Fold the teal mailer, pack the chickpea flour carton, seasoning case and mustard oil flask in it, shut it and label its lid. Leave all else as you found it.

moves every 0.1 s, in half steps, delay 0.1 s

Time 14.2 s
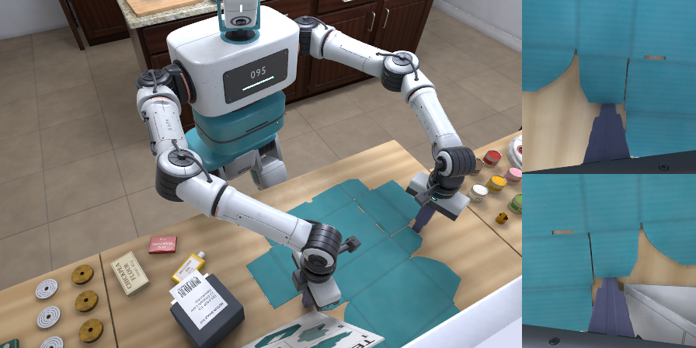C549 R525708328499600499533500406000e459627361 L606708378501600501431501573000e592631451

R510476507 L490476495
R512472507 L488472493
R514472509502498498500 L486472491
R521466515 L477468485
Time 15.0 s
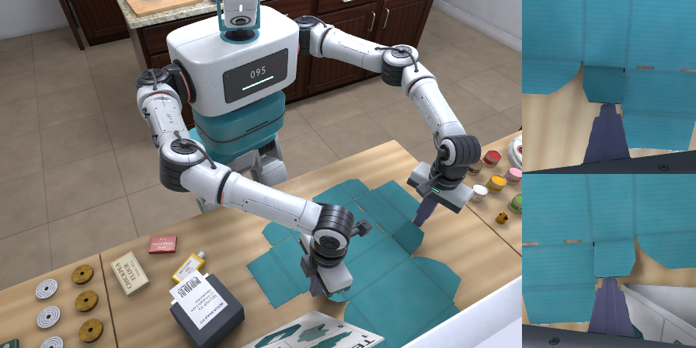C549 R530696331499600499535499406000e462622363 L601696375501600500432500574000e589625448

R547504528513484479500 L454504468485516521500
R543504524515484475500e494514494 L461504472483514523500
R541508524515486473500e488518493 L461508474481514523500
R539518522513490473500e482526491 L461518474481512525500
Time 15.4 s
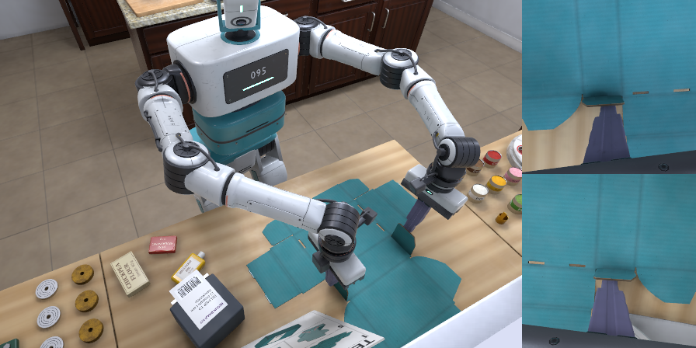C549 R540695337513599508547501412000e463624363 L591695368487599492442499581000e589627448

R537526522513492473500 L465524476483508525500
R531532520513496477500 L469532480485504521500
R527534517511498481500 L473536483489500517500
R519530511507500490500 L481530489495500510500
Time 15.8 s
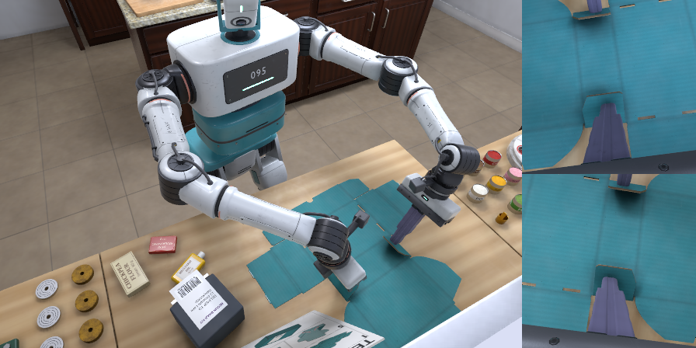C549 R548700342531593519552500415000e460631361 L583700363470593481448500585000e591634450

R510522505 L490520495
L496510498
hold
R500504500 L500504500
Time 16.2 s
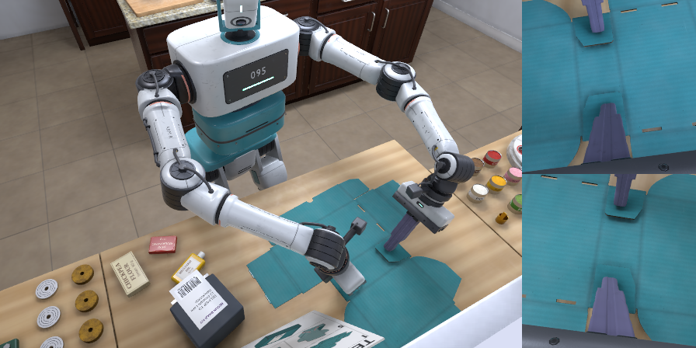C549 R551705343535591522552500415000e460635361 L581705362465591479448500585000e591638450

hold
R498498498498500502500 L502498502502500498500
R481472489493500512500 L517472511507500488500
R463444478485500523500 L537442522515500477500
R444444465481500529500 L558444535517500473500
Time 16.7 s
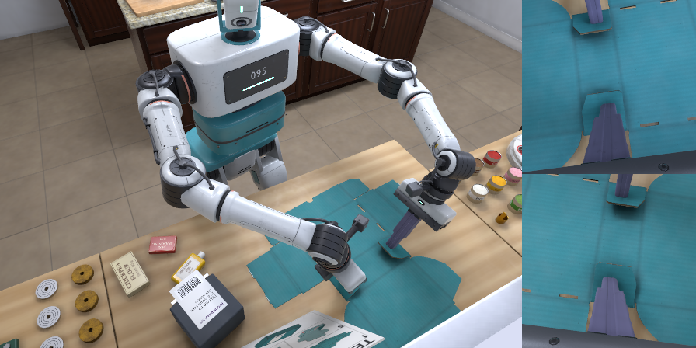C549 R548701341529594518552500415000e460632361 L583701363471594482448500585000e591635450

R430468461481500529500 L564468545519500471500
R421492476485500525500 L557492561517500475500
R416502500489500521500 L536502576513500479500
R415508526491502516500 L515510589509498486500
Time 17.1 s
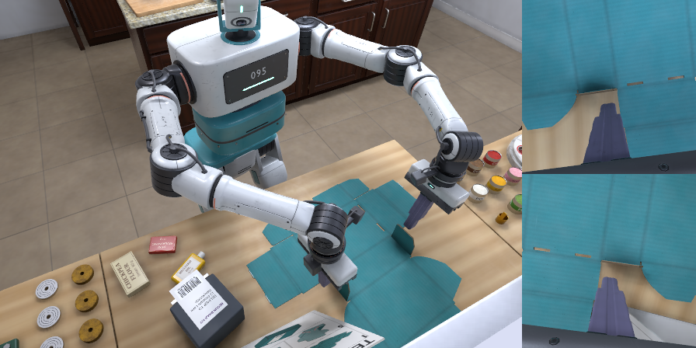C549 R532695336510599506552500415000e458623361 L595695375490599494448500585000e593627452

R418512546495504512500e425474490 L495512594507496490500
R423516560496508508500 L481514595506490494500
R429514568498514504500 L471514592504486498500
R434514571500516504500 L464514590504484500500
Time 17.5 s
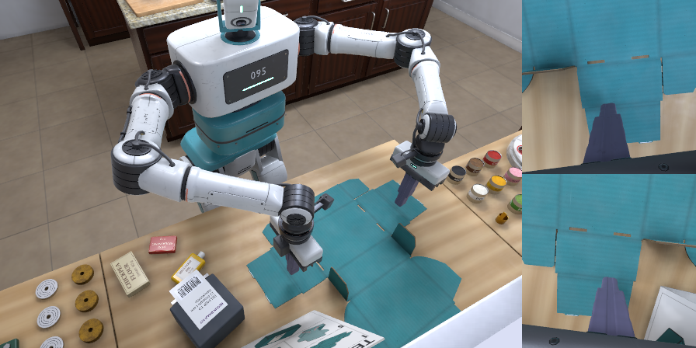C549 R515698346503600500548499412000e442618358 L594698395498600498443501582000e603624469

R438514573500518504500 L460516590504484500500
R438516575500518504500 L460516590504482498500
R442514571500516504500 L462514584502484500500e513496557
R464508544502510502500 L477508551502490500500
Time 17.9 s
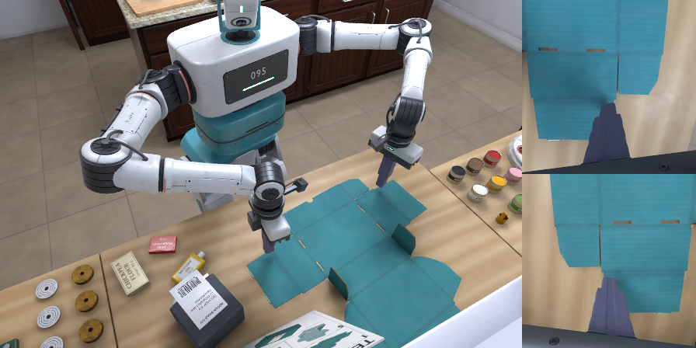C549 R501701362501600499536499407000e429617358 L586701415500600499433501574000e609624484

R487502515 L491502516
hold
hold
R504518504 L496518498
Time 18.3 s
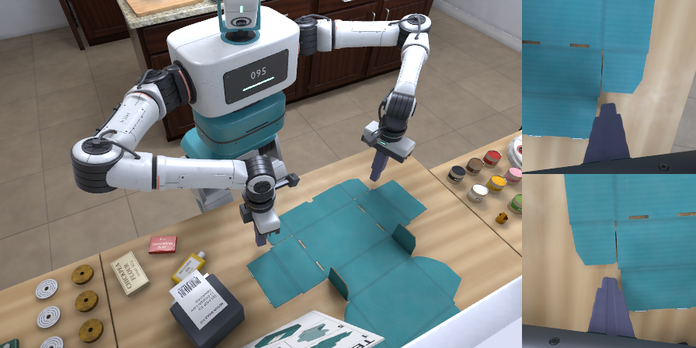C549 R498701366500600500533500406000e425617359 L584701419500600500431500572000e610623489

R506536506 L496536498
R504534504 L498536498
R504520504 L498522498
R502510502 L498510498
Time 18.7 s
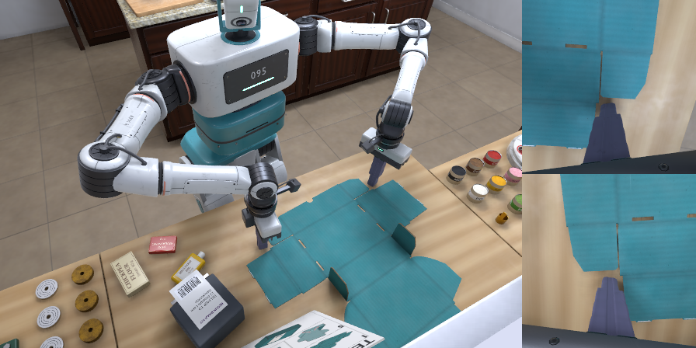C549 R499707367500600500533500406000e427619358 L583708418500600500431500572000e610626487

R502504500 L498504498
R510504505 L488504493
R521502513 L479502487
R519500511 L481500487
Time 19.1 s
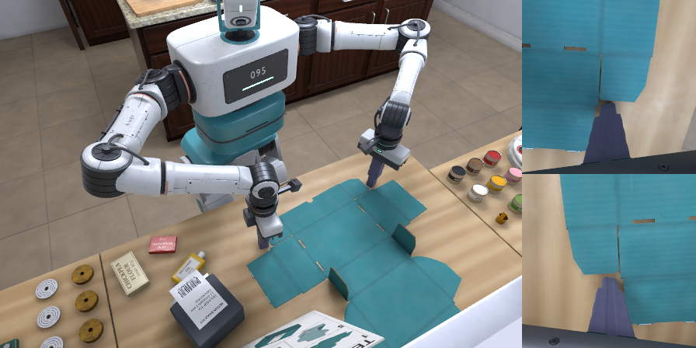C549 R500708368500600500533500406000e428620358 L582708418500600500431500572000e610626486

R510496505 L490496493
R510486505e502488502 L490486493
R510476505 L490476493
R512472507 L488470493
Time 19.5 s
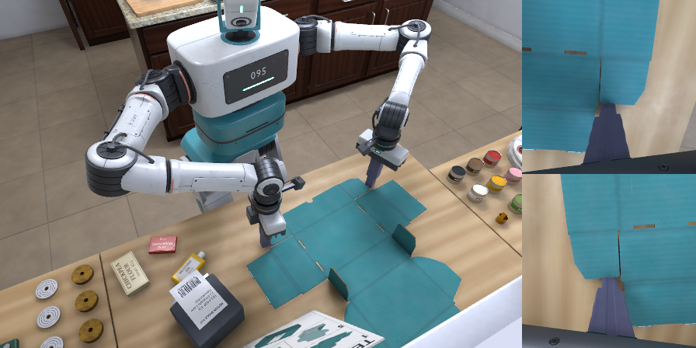C549 R501706368499600499533500406000e430618358 L581706417502600501431500572000e609626484

R514472509 L484470491
R523466513 L477468485
R531462518 L469464480498502504500
R541468524502492494500 L459470474496510506500
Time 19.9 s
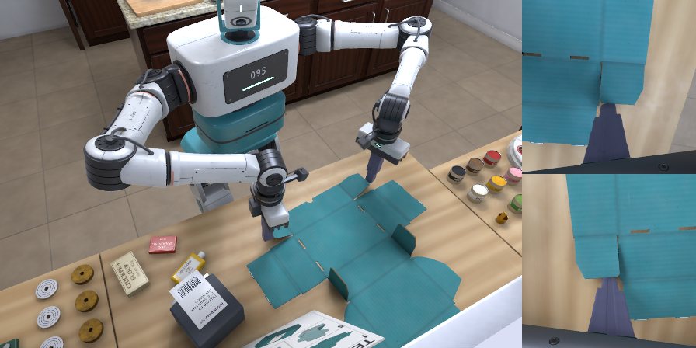C549 R503699369499600499533500406000e431615359 L579699416502600501431500572000e609623484

R545480526504486492500 L454480470494516508500
R549494528509482486500 L450494468491516514500
R547500526513484479500 L456500468485516521500
R545502526513486473500 L459504472483516523500e507518514
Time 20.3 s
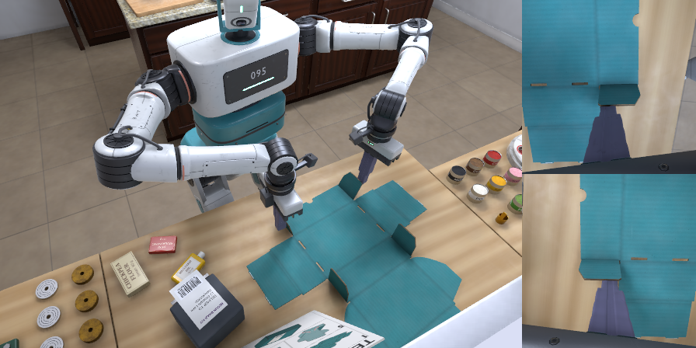C549 R512695375506600504543501410000e436614359 L570695410494600496439499579000e607622479

R541510524513486471500 L461510474481514523500e507522516
R539518522515488473500 L463518474481510525500e507528518
R535526520515492475500 L465524478483508525500
R533532518513496477500 L469532480485504523500
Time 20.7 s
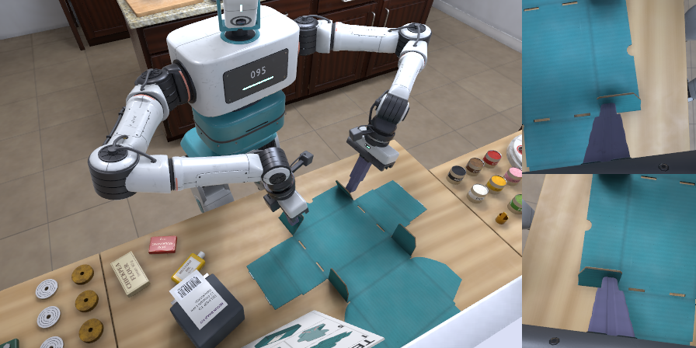C549 R521698380524596515551500414000e432620358 L562698404476596485447500585000e609627482

R527534517511500481500 L473536483489500519500
R519528511505500490500 L481530489495500510500
R510520507502500496500 L490520495
R504512504 L496510498
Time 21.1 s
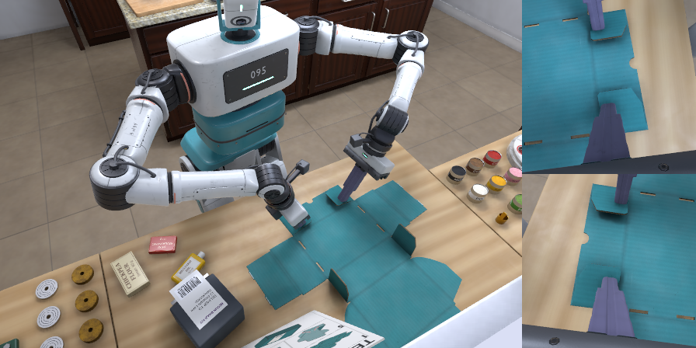C549 R526704383535591521552500415000e430628357 L557704401465591479448500585000e609634484

hold
hold
R488476493495500510540 L512476507505500490540
R473450483489500521540e512450503 L527450519511500479540
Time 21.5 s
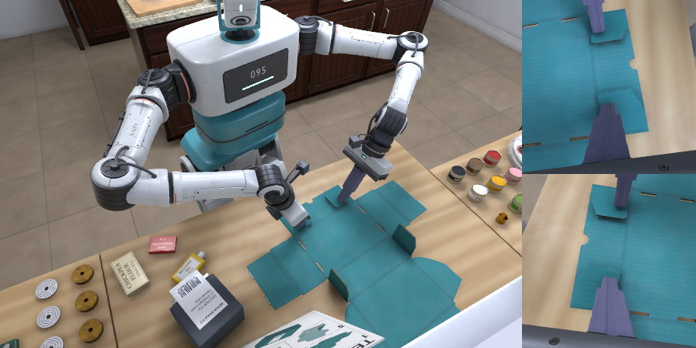C549 R526704383534592521552500415000e430628357 L557705402466592480448499585000e609634484

R459446474485500523540e506444506 L541448528513500475540
R446464467485500525540e498458506 L552466533515500477540
R440482463485500525540e496468506 L558482535517500477540
R444488467487500521540 L556490535515500479540
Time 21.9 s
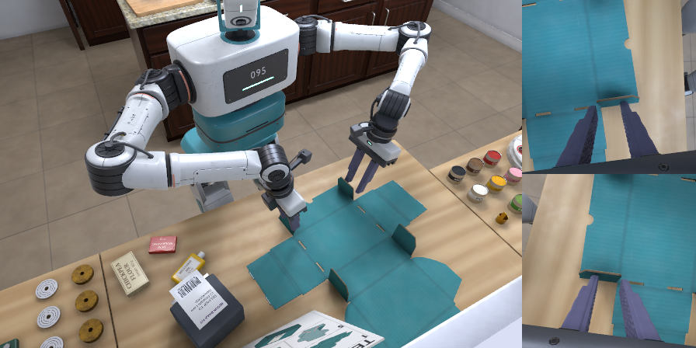C549 R516695377518598510552500415044e431618358 L567695408483598489448500585046e609626483

R466462494496500506540 L533478528504500492524
R495436522508500492523 L509464522494498508500
R538452544513500487500 L491464514491496514500
R573486552513500487500 L482474505491494514500e506496536
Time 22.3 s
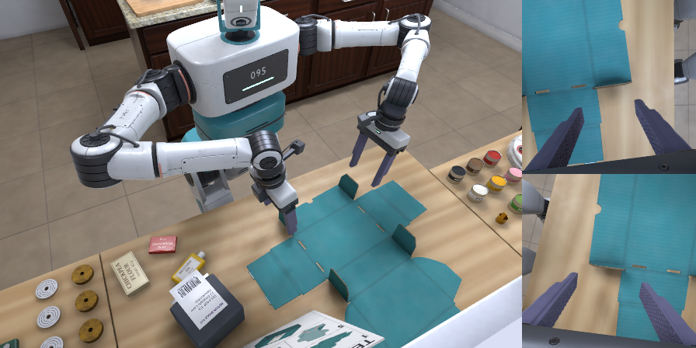C549 R512685377517598510552500415095e426614359 L572689413485598490447501585078e610623489

R589504556513500489500 L478486495491490512500
R589506558513502489500 L473494489491488510500
R587506560513502487500 L469506490491488510500
R587506558513500487500e566512507 L471518489491490510500
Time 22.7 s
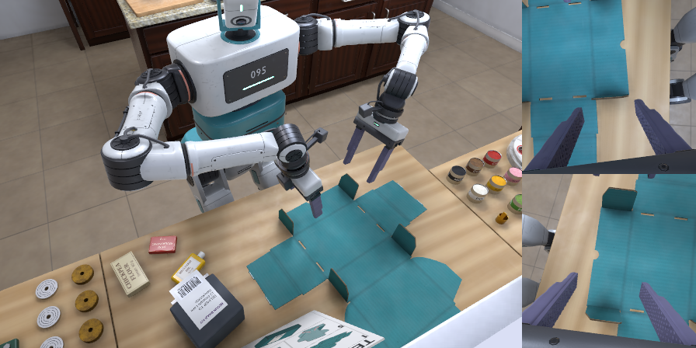C549 R530686390524595520552505415095e439615359 L567687412477596481441502581078e611623494

R585514554513500489500 L482536495492494506500
R575528548511500489500 L492548498
R546560530508502492500 L496554500500498502500
R516582509 L498552502
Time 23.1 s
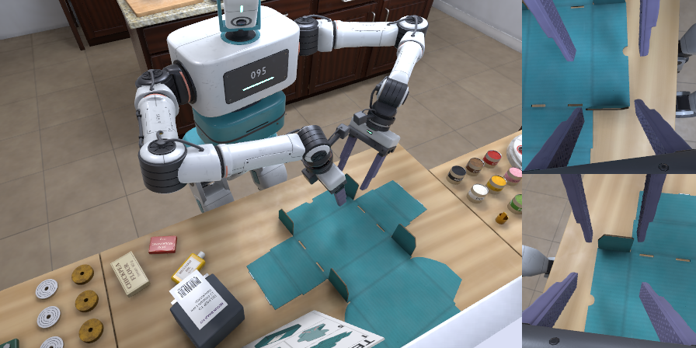C549 R547690401531591528552509415095e454620360 L563695411474594476437503578078e611628496

R502560500 L500532502
hold
hold
R500500500 L500500500
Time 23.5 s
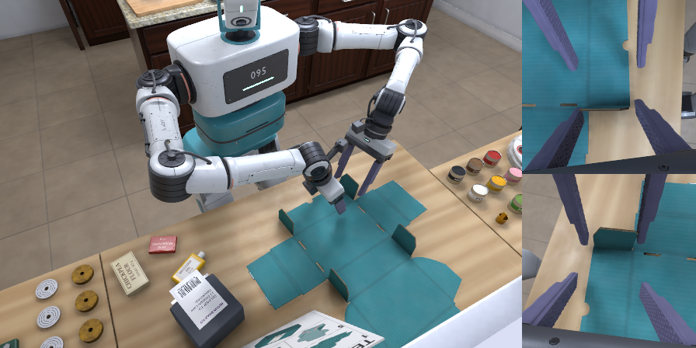C549 R548701401532590529552509415095e456626360 L563701412474594476437502578078e611631496

R500502500
R500512498
R500522498
R496528500
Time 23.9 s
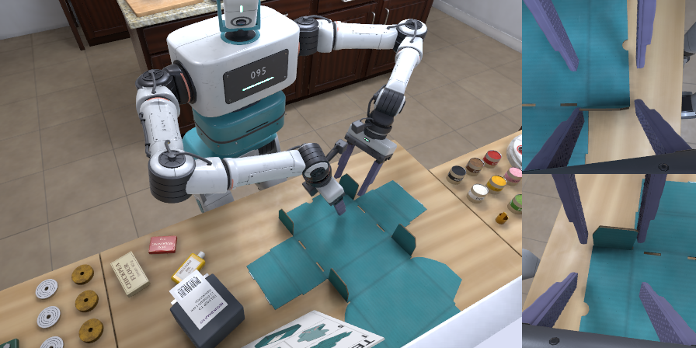C549 R548702401532590529552509415095e456627360 L563701412474594476437502578078e611631496

R492526504
R488526507
R484534509
R484534509 L504502492
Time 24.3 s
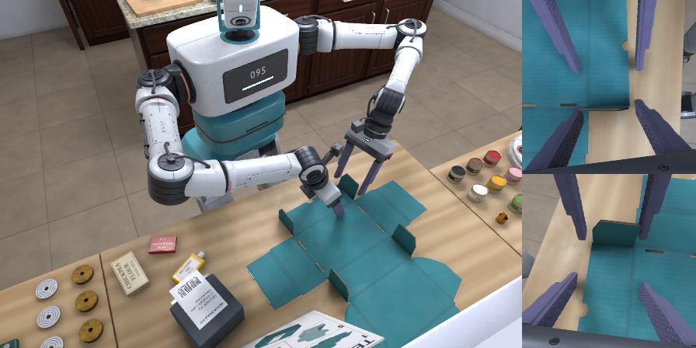C549 R548705401535590527552505415096e455628360 L563701412474594476437502578078e611630496

L507502486e500494492
R484532509 L509500484
L511498483
R484532509509498512500 L511488483496498498500
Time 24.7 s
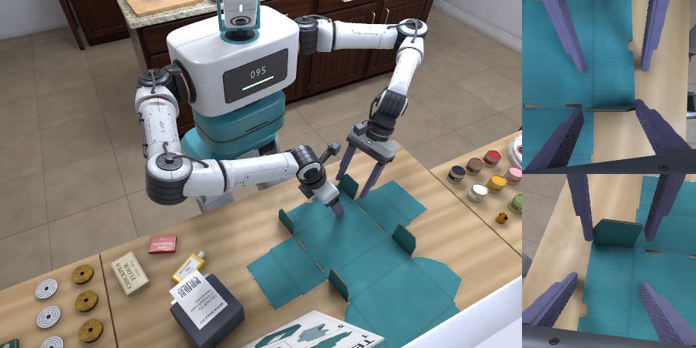C549 R548705401537590525552503415096e454628359 L564701410474594477437502578079e611630494

L515474479492496494500
L521468473490492495500
L526468467492490496500
L530472458492490496500
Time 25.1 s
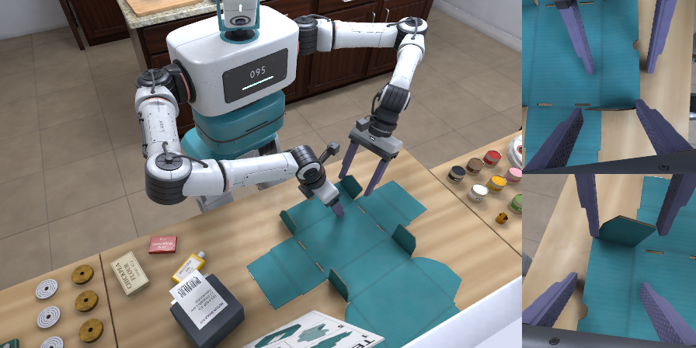C549 R548705401537590525552502415096e454628359 L566696407476593473435505576081e611628494

L534478452494492496500
L536486450496502496500
L533494446496512494500
L529506446496518492500
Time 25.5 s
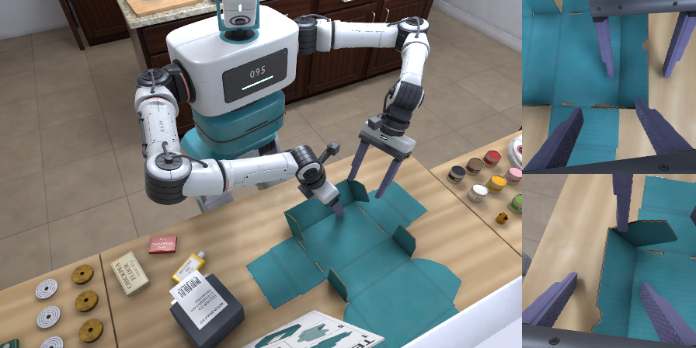C549 R548705401537590525552502415097e454628359 L571689399476593472435506576080e610626490

L527516449496518490500
L528526453498516492500
L528532459502514496500
L521536475508508500500
